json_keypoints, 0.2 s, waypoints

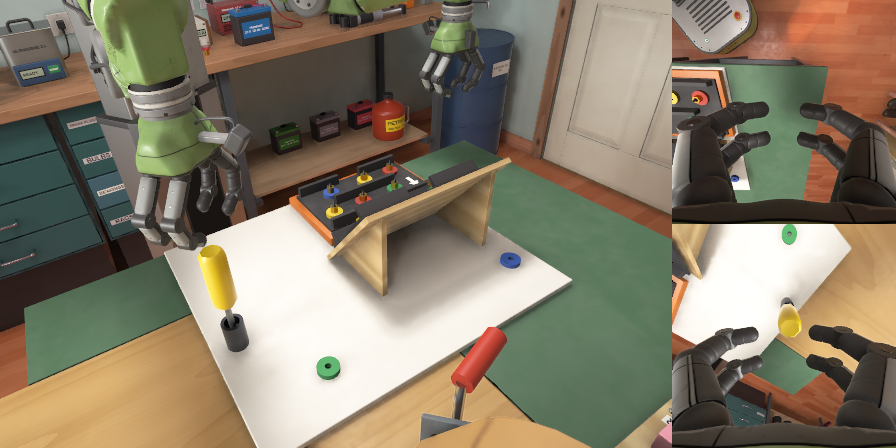R 401 -409 211, 1 0 -100, 17 -99 1, 50, tips 18 -33 132, 18 33 132, -18 33 132, -18 -33 132. L 507 241 157, 0 0 -100, 51 86 0, 30, tips 18 23 131, 18 -23 131, -18 -22 130, -18 23 131. Base. Camera 778 -715 529, -43 69 -59, 88 48 -7
{"right": {"points": [398.9, -408.2, 331.1, 394.7, -374.4, 210.9, 406.5, -443.0, 211.3], "thumb": [18.1, -32.8, 131.8], "index": [18.4, 32.8, 131.8], "middle": [-18.4, 32.7, 131.9], "ring": [-18.4, -32.7, 131.7]}, "left": {"points": [507.4, 241.5, 277.0, 520.0, 262.8, 157.0, 494.8, 219.9, 157.1], "thumb": [18.4, 22.8, 130.7], "index": [18.4, -22.9, 130.7], "middle": [-18.4, -22.4, 130.4], "ring": [-18.4, 23.0, 130.5]}, "base": [0.0, 0.0, 0.000]}

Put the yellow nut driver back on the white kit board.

{"right": {"points": [385.1, -395.5, 351.5, 381.0, -360.6, 231.6, 392.8, -429.2, 231.4], "thumb": [18.1, -32.8, 131.9], "index": [18.4, 32.8, 131.6], "middle": [-18.4, 32.5, 132.2], "ring": [-18.4, -32.8, 131.5]}, "left": {"points": [507.1, 241.8, 277.1, 519.8, 263.0, 157.0, 494.5, 220.1, 157.1], "thumb": [18.4, 23.0, 130.8], "index": [18.4, -22.8, 131.3], "middle": [-18.4, -23.4, 131.1], "ring": [-18.4, 23.0, 131.2]}}
